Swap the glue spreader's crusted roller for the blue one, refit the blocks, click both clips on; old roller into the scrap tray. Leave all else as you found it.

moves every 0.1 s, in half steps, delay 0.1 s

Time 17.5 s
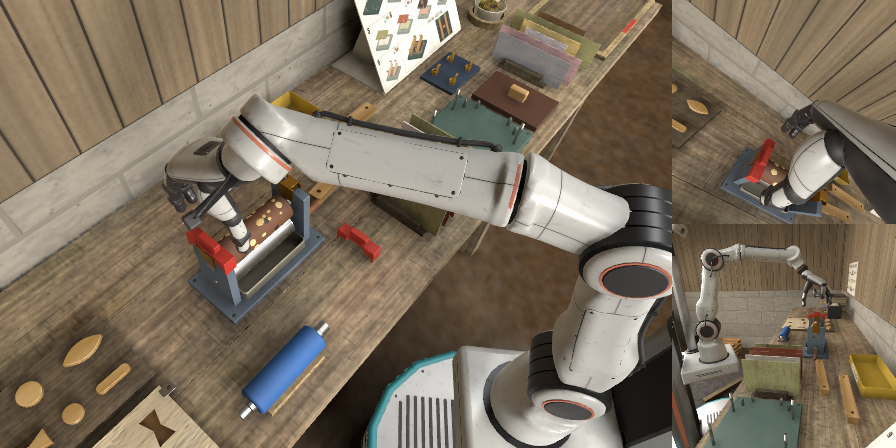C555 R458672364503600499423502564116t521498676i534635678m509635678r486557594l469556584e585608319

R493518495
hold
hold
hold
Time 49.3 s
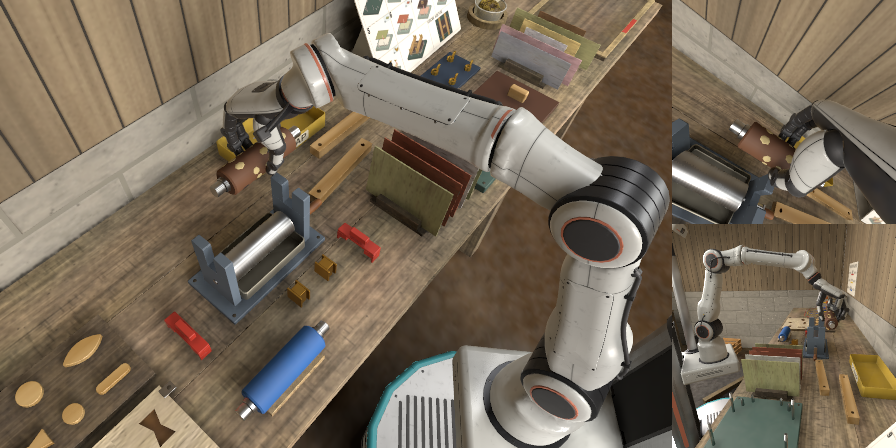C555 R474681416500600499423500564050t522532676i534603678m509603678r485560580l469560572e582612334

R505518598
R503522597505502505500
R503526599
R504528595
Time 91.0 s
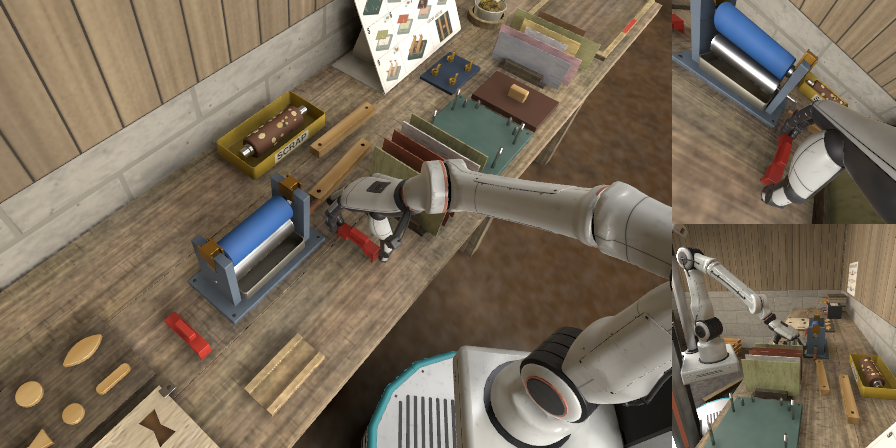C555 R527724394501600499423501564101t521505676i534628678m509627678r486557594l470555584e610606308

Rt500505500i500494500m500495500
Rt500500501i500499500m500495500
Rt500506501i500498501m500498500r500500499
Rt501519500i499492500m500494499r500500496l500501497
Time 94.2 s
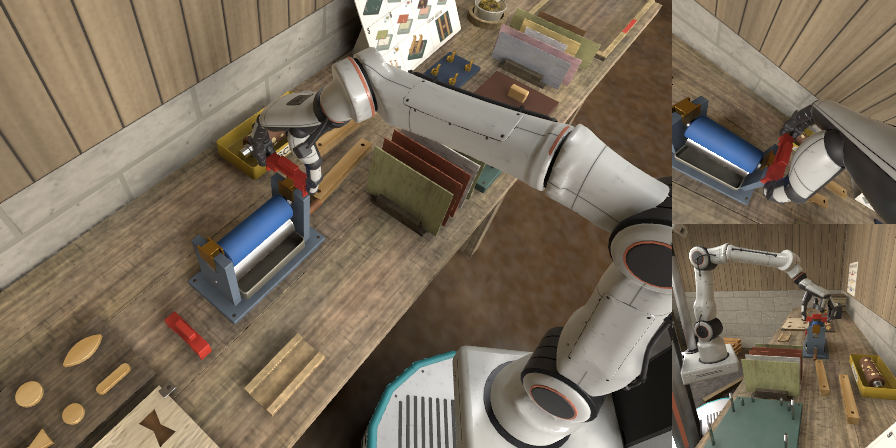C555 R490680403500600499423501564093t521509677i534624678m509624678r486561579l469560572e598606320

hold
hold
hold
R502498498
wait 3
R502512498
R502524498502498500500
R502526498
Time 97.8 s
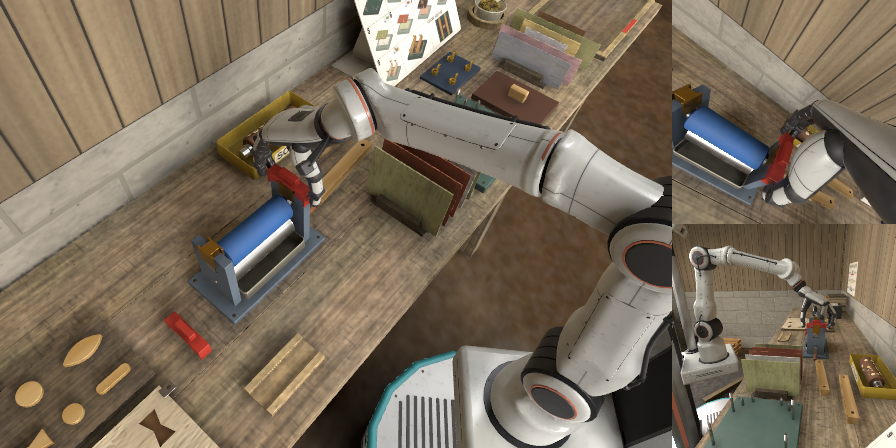C555 R490688402500600500423500564107t521502677i534631678m509631678r486559584l469557576e598606320

hold
Rr500500503l500500502
R500494498t500497500i500503500m500503500l501499503
R500472498t500496500i500504500m500504500r500500503l500500502
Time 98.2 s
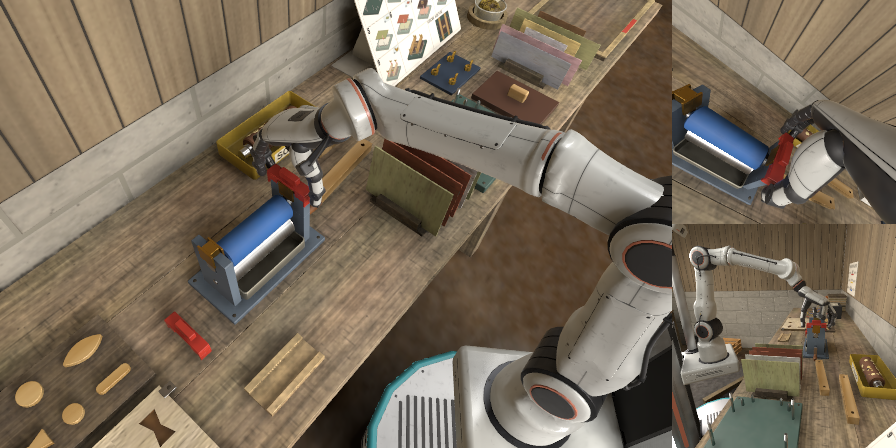C555 R490688402500600500423500564109t521501677i534632678m509632678r486558591l469556582e598606320

R501450496r500500503l501500502
R494446487m500502500
R480452471r500499501
R463464447l500500501
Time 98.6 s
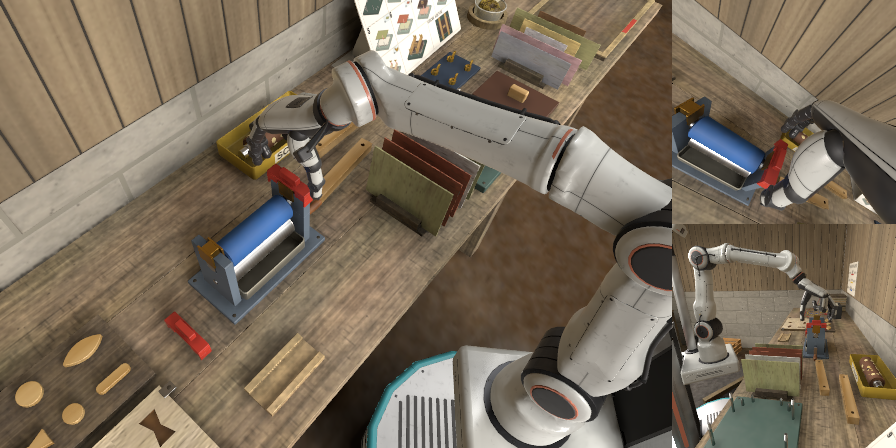C555 R488677399500600500423500564116t521498677i534635678m509635678r486557594l470556584e599606319

R449476427
R442486418
R442496418498500500500
R442504418498500500500
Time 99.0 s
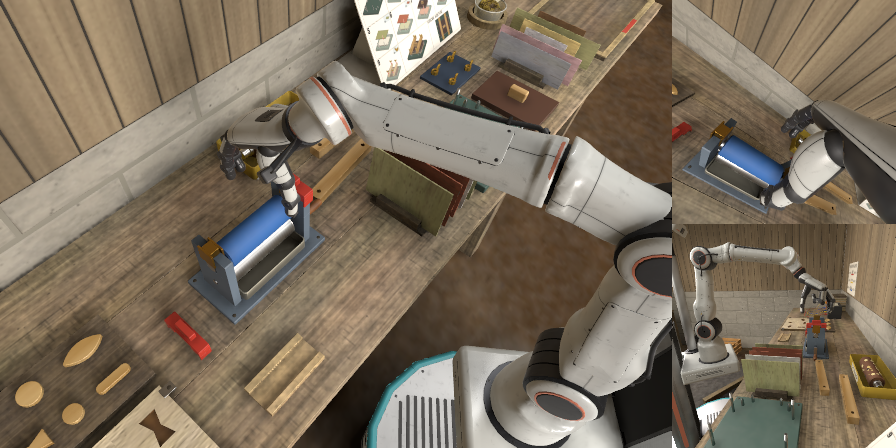C555 R475674382500600500423500564116t521498677i534635678m509635678r486557594l470556585e597606318

R442510418
R442516418
R442520418
R444530420498500500500
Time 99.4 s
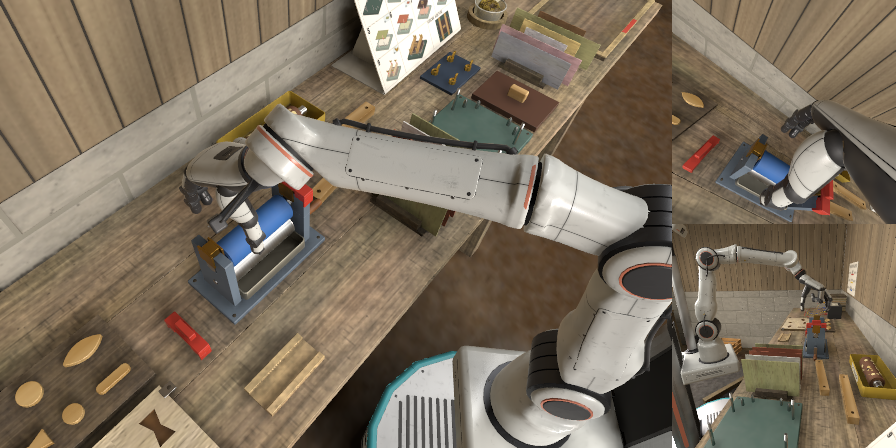C555 R462677364501600500423501564116t521498677i534635678m509635678r486557594l470556585e590607318

R447538425
R451548429
R454556433
R459568442
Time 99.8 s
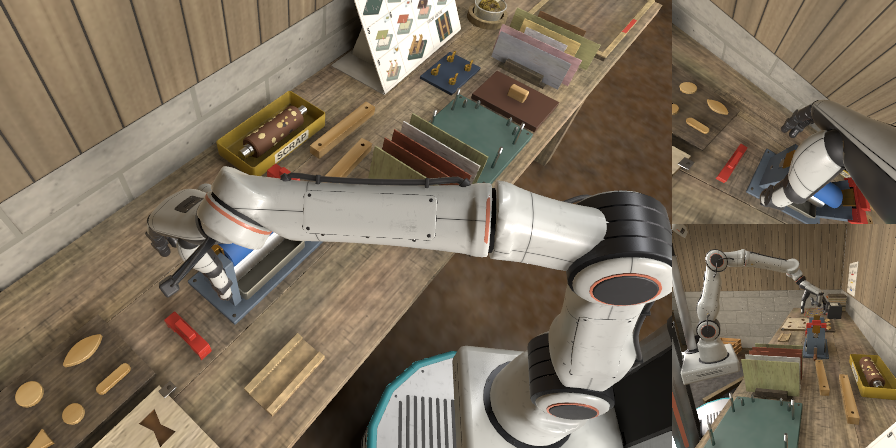C555 R451688348502600500424502564116t521498677i534635678m509635678r486557594l470556585e581609317

R464576451498500502500
R476582465
R487578478
R493562489
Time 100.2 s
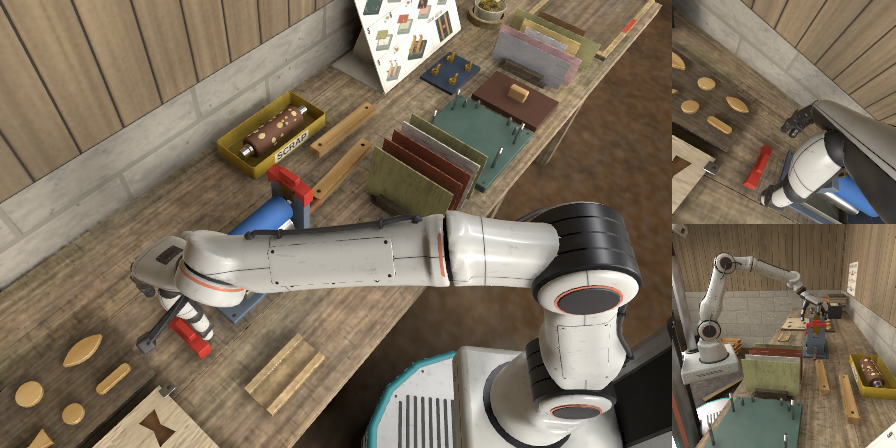C555 R445705339502600499424502564116t521498677i534635678m509635678r486557594l470556585e572612315

R498540498
R502520500
hold
hold
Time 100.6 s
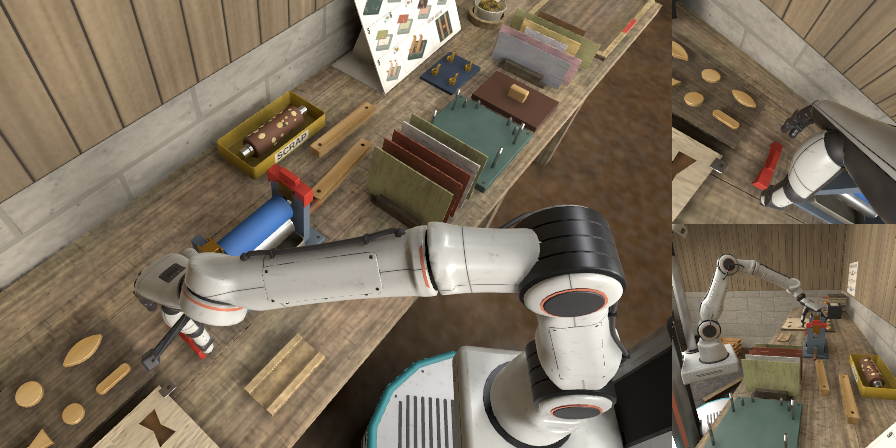C555 R444711338501600499423502564116t521498677i534635678m509635678r486557594l470556585e571613315

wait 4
R502498502
hold
hold
hold
R504522503
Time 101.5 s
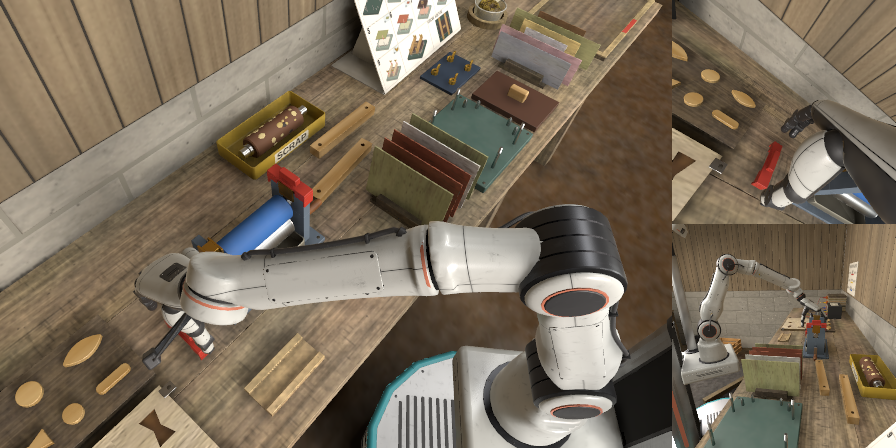C555 R444711339501600499423502564116t521498677i534635678m509635678r486557594l470556585e571613316

R504546503t500507501i500497500m500497500r500500499l500500499
R502556500t500502500i500499500m500498500r500500501l501500500
R502546500t500503500i500499500m500498500r500501500
R502530500t501511501i500494501m500494500r500501497l500500498
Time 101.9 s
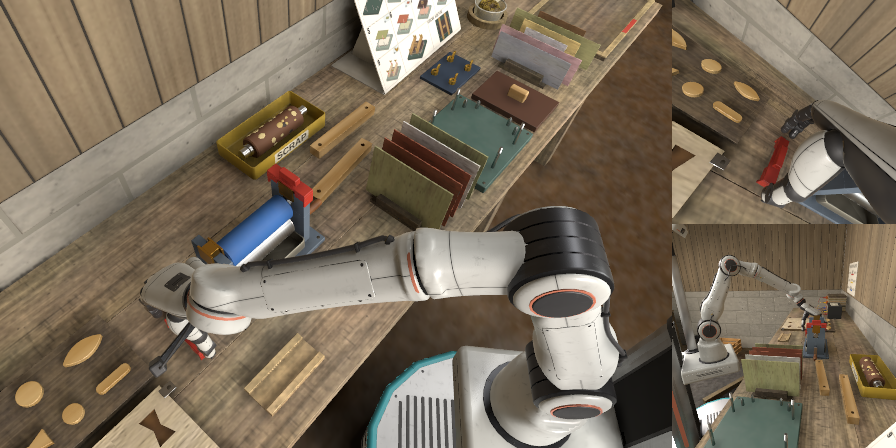C555 R444722339502600499423502564111t521501677i534633678m509633678r486557594l470556585e567615316

R502514500500502502500t500502500i500496500m500495500r499500500l499500500
Rt500501499m500495500r500500501l500500501
Rt500499499i500499499m500495500r500500502
Rt500502500i500497500m500495500
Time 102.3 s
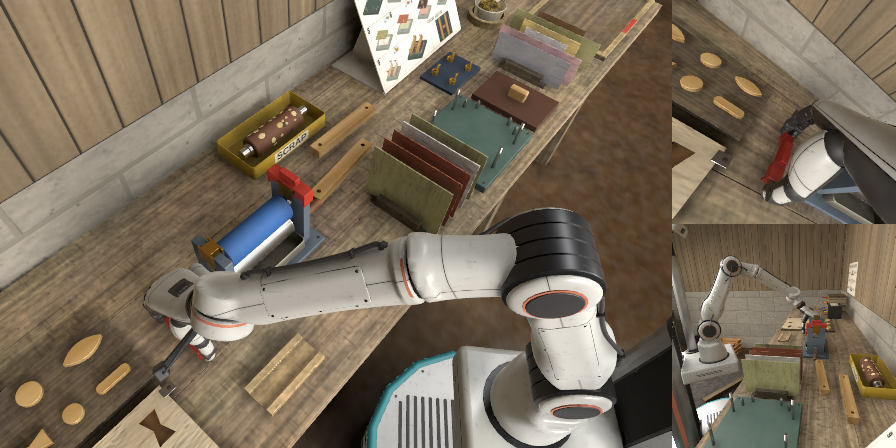C555 R445724339501600498424502565100t522506677i534628678m509626678r486557594l470556585e567615316

Rt500504500i500496500m500495500
Rt500499500i500495500m500501500
Ri500496500m500501500
Rt500503500i500499500m500498500
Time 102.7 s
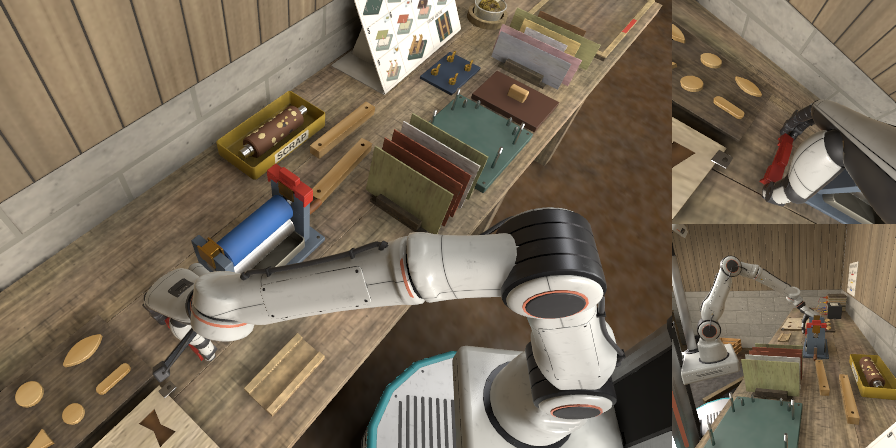C555 R444724339501600498424502565098t522505677i534624678m509625678r486557594l470556585e567615316

Rt500516500i500495500m500492499r500500497l500500497
Rt501527499i499490500m500487498r500500496l501500496
Rt501531498i499486500m500486498r500500496l501501496
R502494502m500486498r500500496l501501496
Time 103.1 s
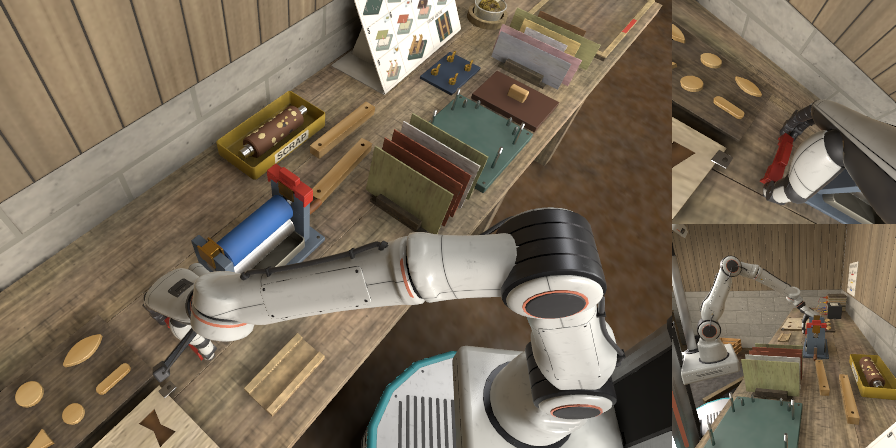C555 R444724339501600499424502565094t521509677i534624678m509623678r486557590l470556581e566615316

R502466502t502531498i499484500m500483498r500500496l501501496
R502434500r500501496
R504412501r500501496l500501497
R504402503
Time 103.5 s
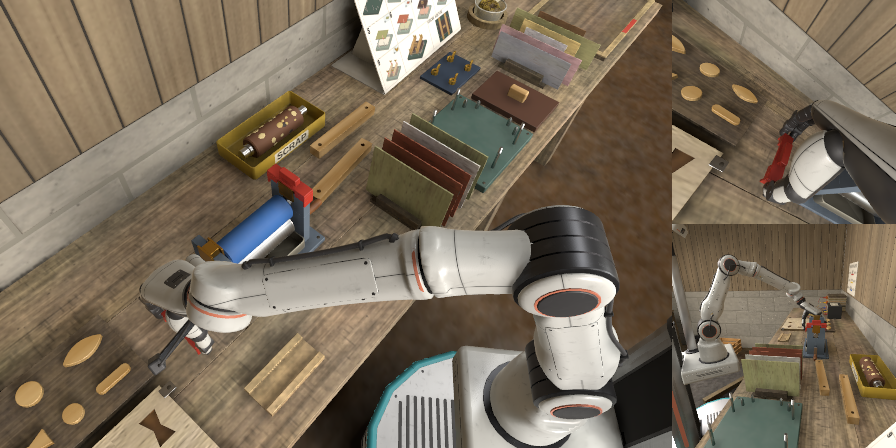C555 R445712339500600499424501565093t522508677i534623678m509623678r486558585l470557577e571613316

R505398507m499485498r499501496l500501497
R507398509
R509398511r499501497l500501497
R508400513
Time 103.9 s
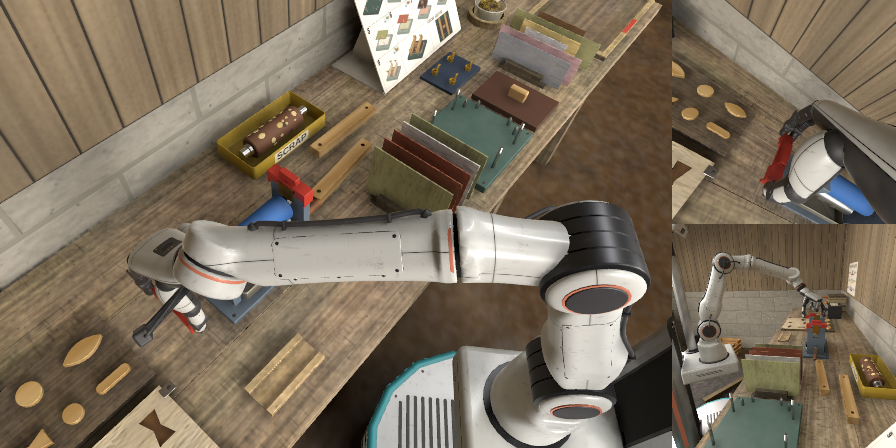C555 R445690341500600499424501565093t522508677i534623678m509623678r486559581l469559573e577611316

R512400520r500502499l500501499
R517406526
R523418539
R528438550500498498500
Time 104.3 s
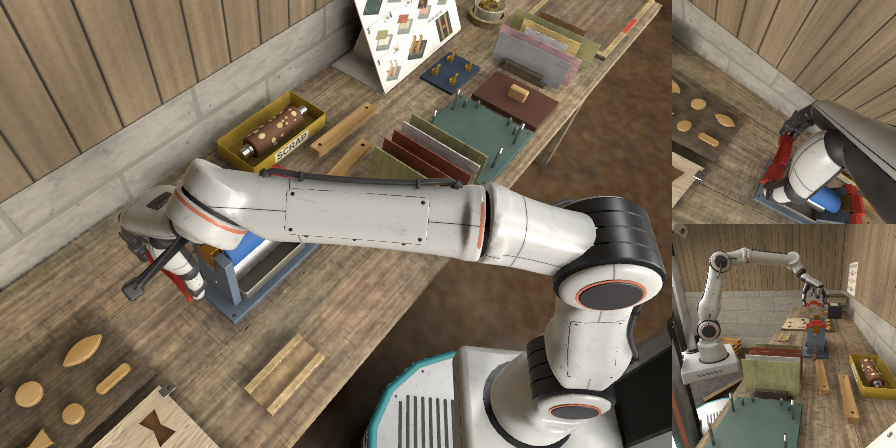C555 R449670347500600499424501565093t522508677i534623678m508623678r486560580l469560572e580610316

R531476558
R534512563
R531542556
R526556546502500500500
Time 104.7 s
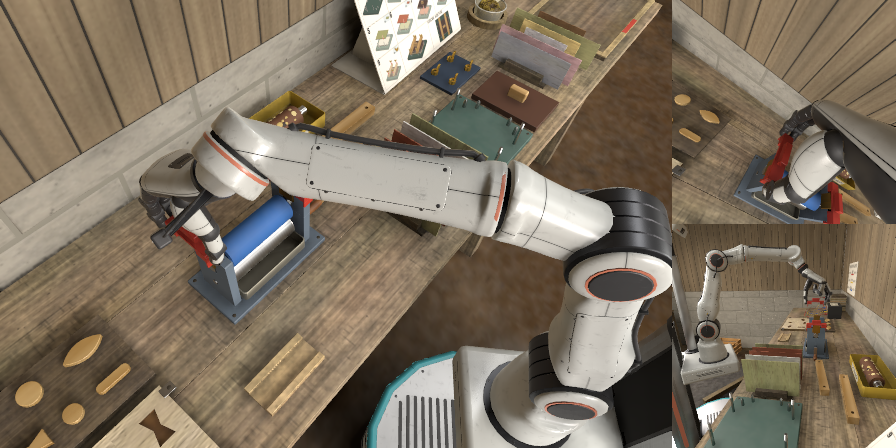C555 R455671360501600498423502564093t522508677i534623678m508623678r486560580l469560572e584609319

R516550528
R508534513
R503516504
hold
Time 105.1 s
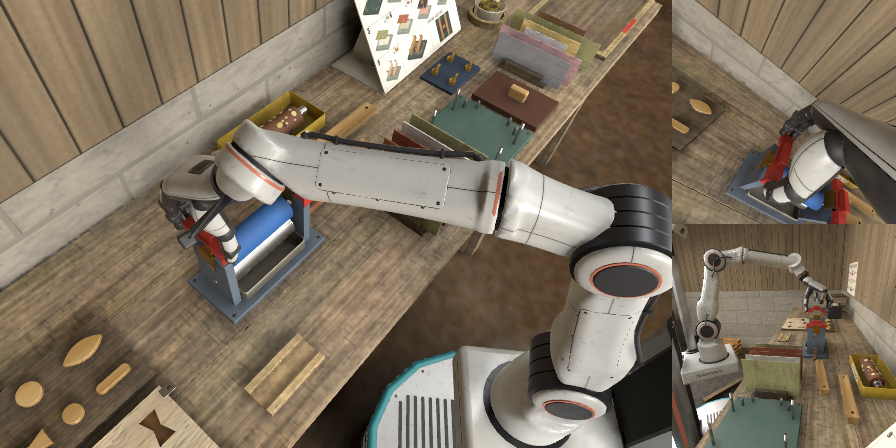C555 R457679364501600499423502564093t522508677i534623678m508623678r486560580l469560572e585608319

hold
R502500498
hold
hold
hold
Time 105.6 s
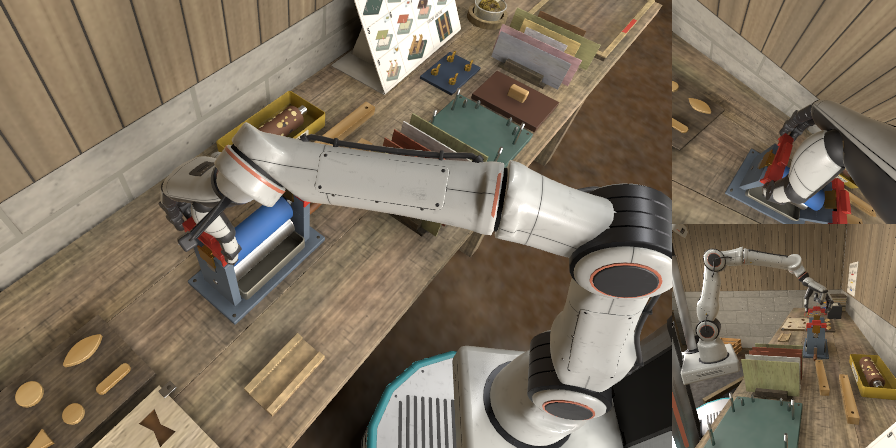C555 R457680364501600499423501564093t522508677i534623678m508623678r486560580l469560572e585608319

R504510501500500502500
R504520503499498504500
R502524502
R502522502
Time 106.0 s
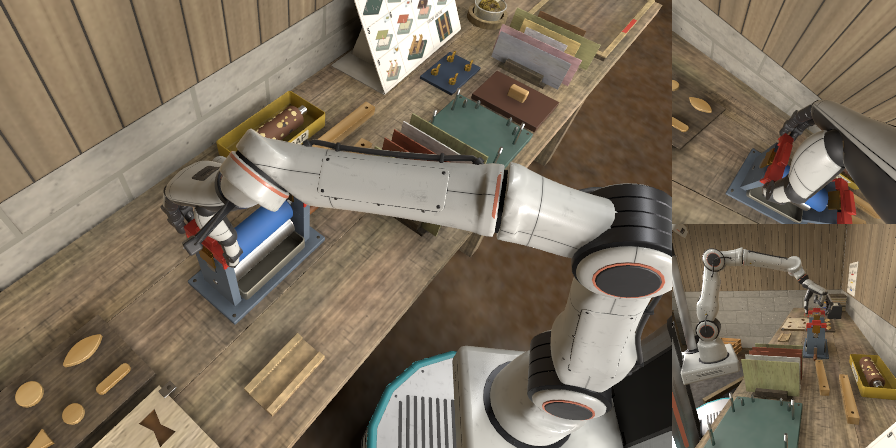C555 R457683364500600499423500563093t522508677i534623678m508623678r486560580l469560572e586608319

R502524500
R502522500
R502518500
R502516500
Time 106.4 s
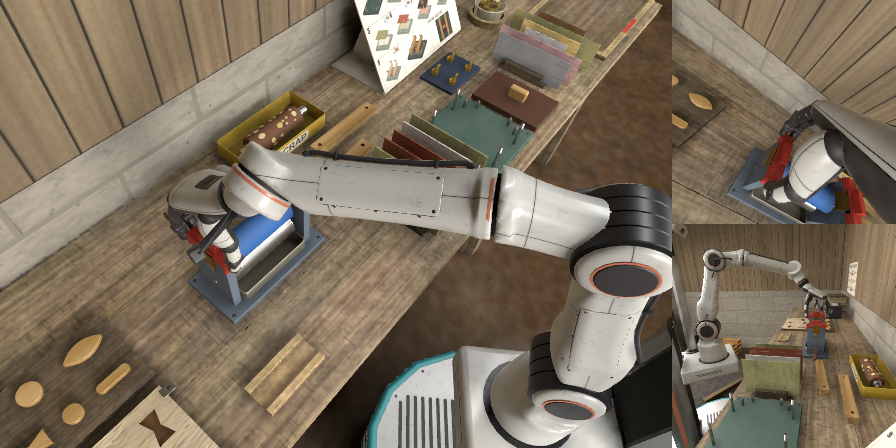C555 R457687364499600499423500563093t522508677i534623678m508623678r486560580l469560572e585608319

R502522500500500500500
R502526500
R502524500
R502522500
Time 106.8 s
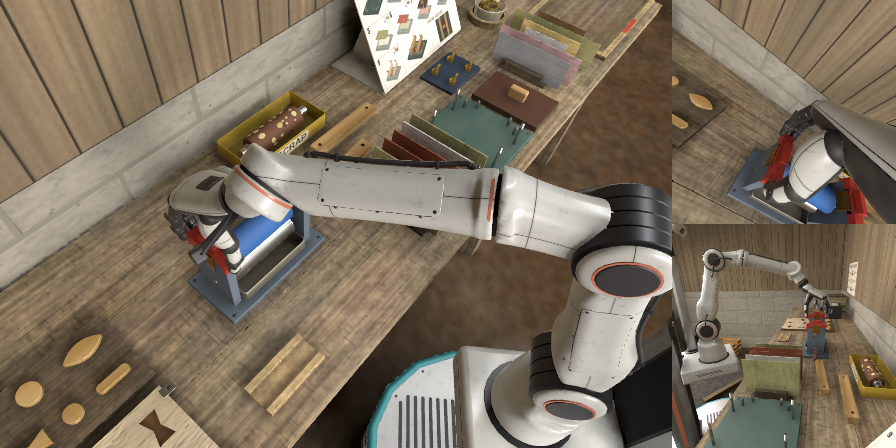C555 R457688364499600499423500563093t522508677i533623678m508623678r486560580l469560572e585608319

R502514500
R502502500
R502496500
R502490500
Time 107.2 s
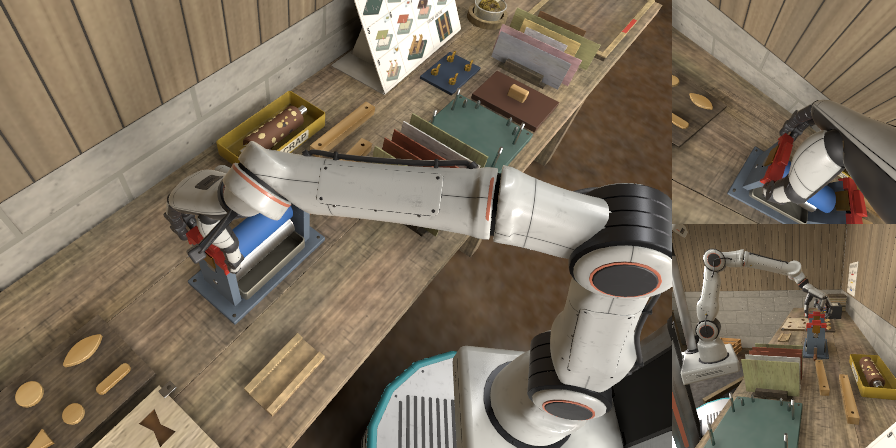C555 R457688364500600499423501563093t522509677i534623678m508623678r486560580l469560572e585608319

R502488500
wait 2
R502494500t500516500i500492500m500492499
R502498500t500499500i500499500m500499500
Ri500501500m500501500
Rt500499500i500502500m500502500
Rt500499500i500502500m500502500
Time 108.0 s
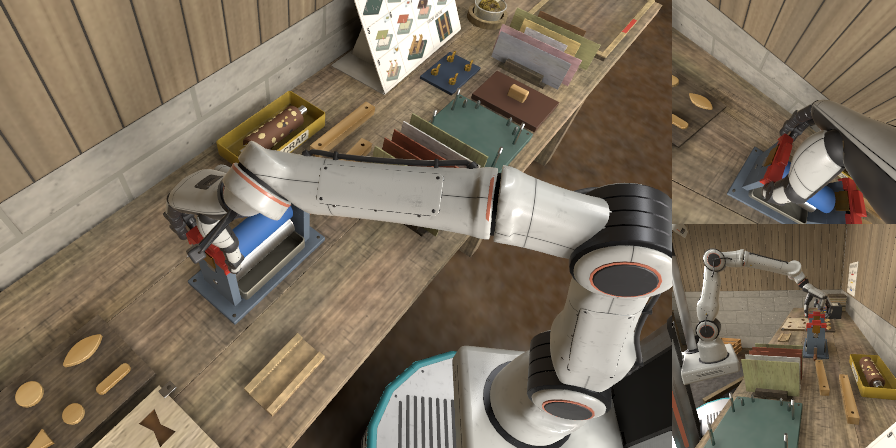C555 R457687364500600499423500563097t522506677i534625678m509624678r486560580l469560572e585608319

Rt500498500i500503500m500503500
Rt500496500i500504500m500506500r500499502l501497503
Ri500504500r500497509l500498504
Rt500498500l501498508
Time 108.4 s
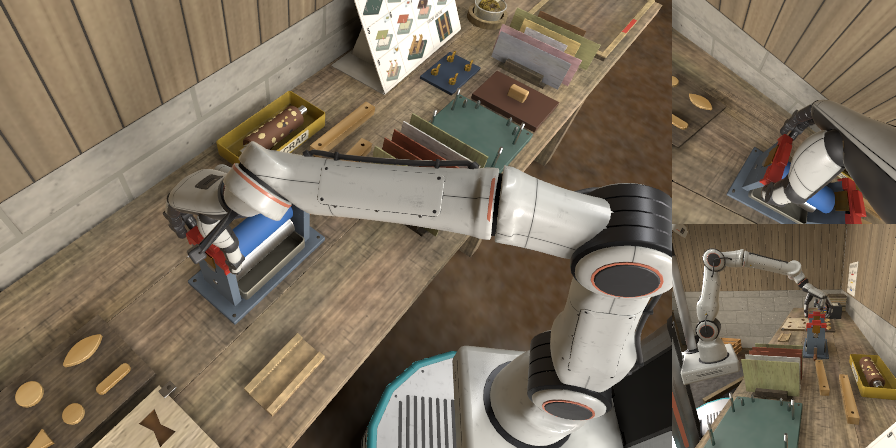C555 R457687364499600499423500563105t522503677i534629678m509629678r486559582l469558574e585608319

Rr500499504l500499505
R502500500r500500503
Rt500501500r500500503l500500502
Rl501500502
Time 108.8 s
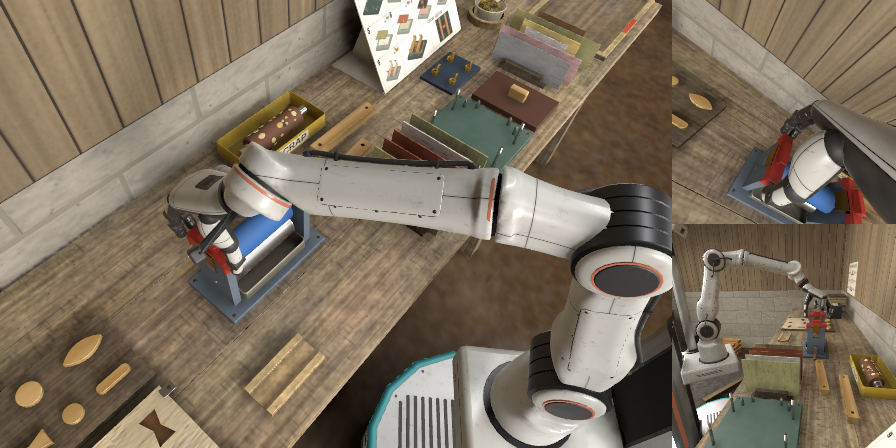C555 R457687364499600499423500563108t521502677i534630678m509631678r486557589l469556580e585608319

Rr500500503l501500502
R502486500t500493500i500507500m500506500r500500503l501500502
R504464499t500491500i500509500m500509500
R507436495l500499502
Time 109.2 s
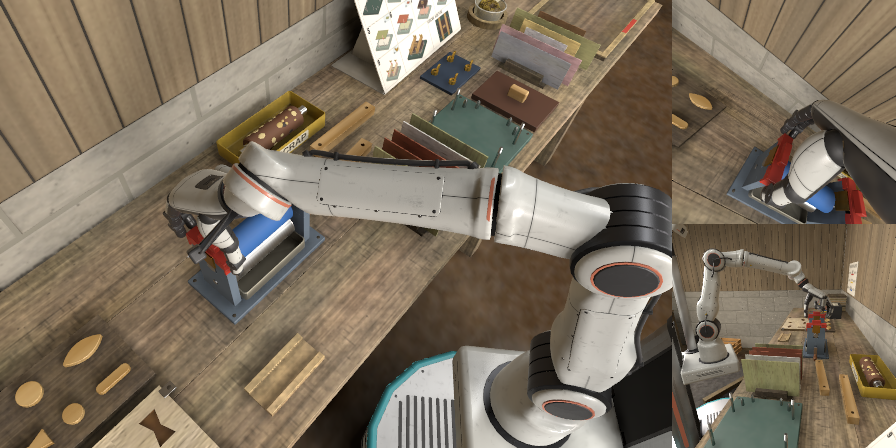C555 R457686364499600499423500563116t521498677i534635679m509635678r486557593l470556583e586608319

R513418490
R531418476
R554436457l501500500
R568460444
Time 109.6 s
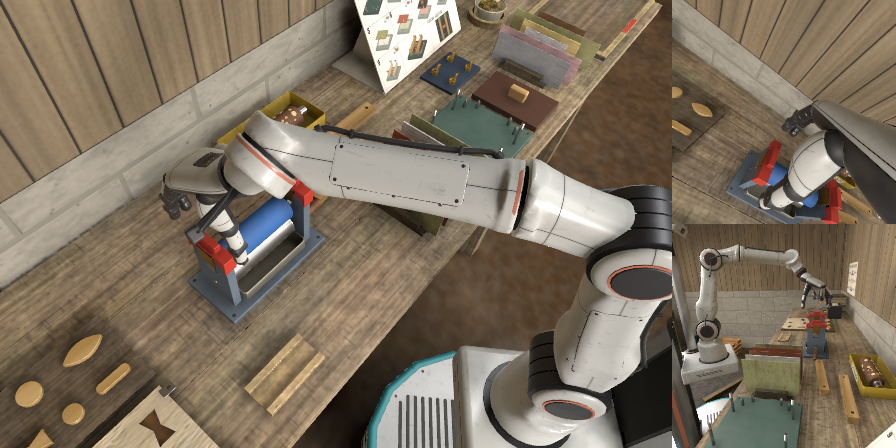C555 R462670360499600499423499564125t521493677i534639678m509640678r486557594l469555585e594606316

R572474443
R563484450
R550490460
R529496476
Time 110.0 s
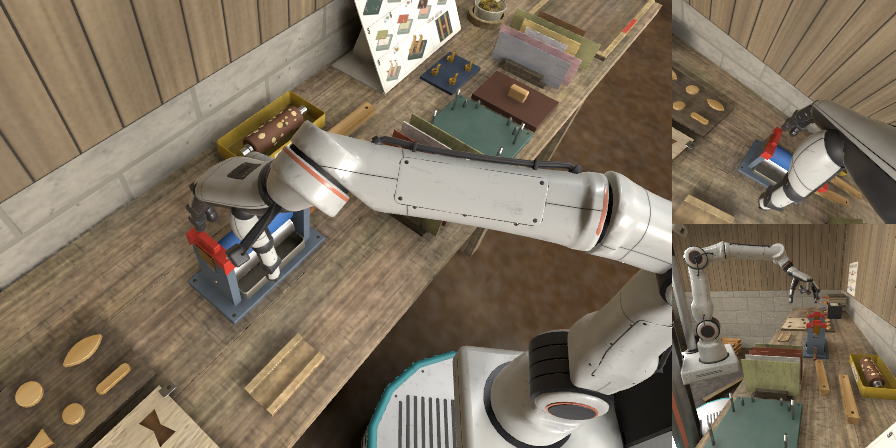C555 R476664349498600500423498564125t521493677i534639678m509640678r486557594l470555585e609605312

R511500489
hold
R502500502
hold
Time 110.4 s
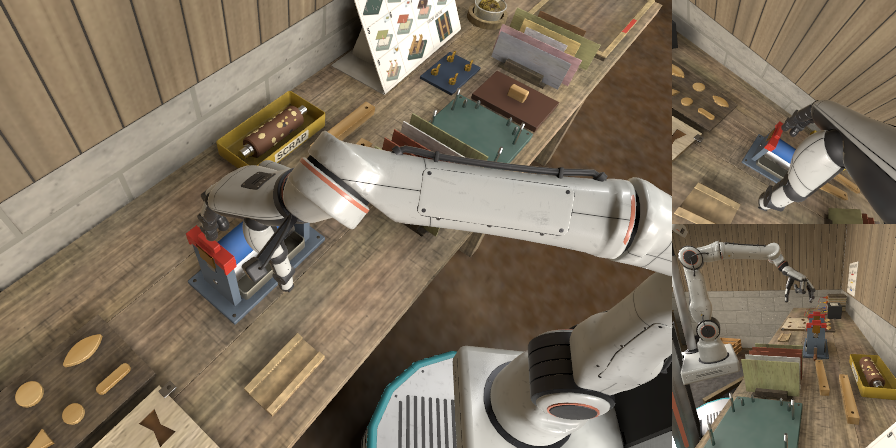C555 R478664346499600499423500563125t521493677i534639678m509640678r486557594l470555585e610605312

hold
hold
hold
hold
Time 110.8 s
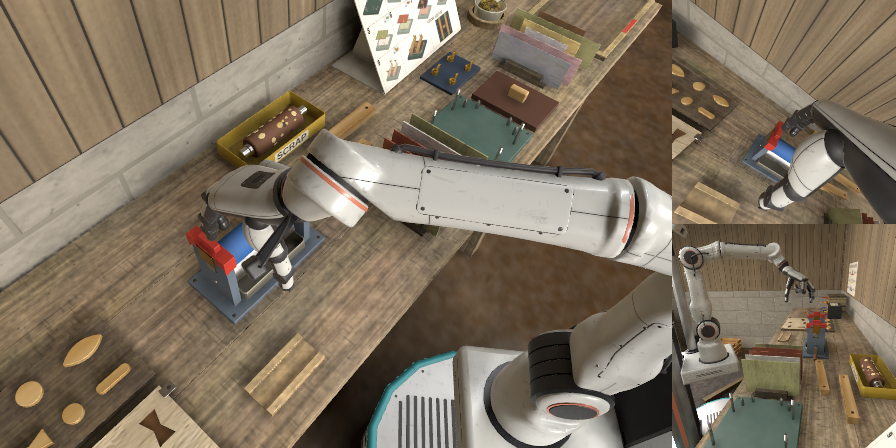C555 R478664347499600499423500563125t521493677i534639678m509640678r486557594l470555585e610605312

hold
hold
hold
hold
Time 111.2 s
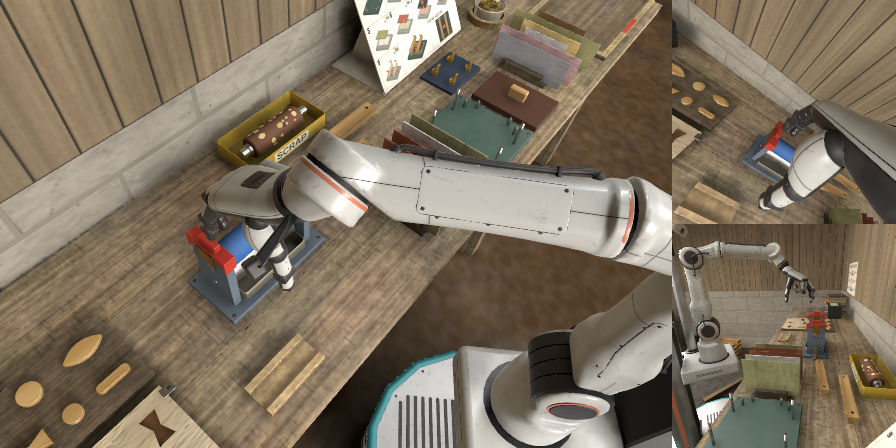C555 R478664347499600499423500563125t521493677i534639678m509640678r486557594l470555585e610605312

done
